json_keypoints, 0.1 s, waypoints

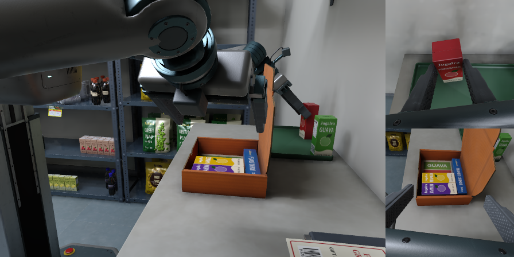R 609 -320 1049, 15 80 -58, 98 -18 0, 128. L 863 192 954, 70 12 -71, 16 -99 0, 47. Base. Camera 636 -774 1166, -14 95 -28, 99 15 0
{"right": {"points": [590.9, -416.3, 1118.8, 535.9, -306.9, 1048.9, 681.4, -334.1, 1048.5]}, "left": {"points": [778.9, 178.3, 1039.2, 868.0, 159.3, 954.3, 857.1, 225.2, 954.3]}, "base": [0.0, 0.0, 0.000]}

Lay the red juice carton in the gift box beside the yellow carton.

{"right": {"points": [591.3, -416.1, 1118.8, 535.9, -307.3, 1048.2, 681.5, -333.8, 1048.3]}, "left": {"points": [777.9, 179.4, 1048.1, 866.7, 161.7, 963.2, 856.3, 224.5, 963.1]}, "base": [-0.1, -0.3, 0.000]}
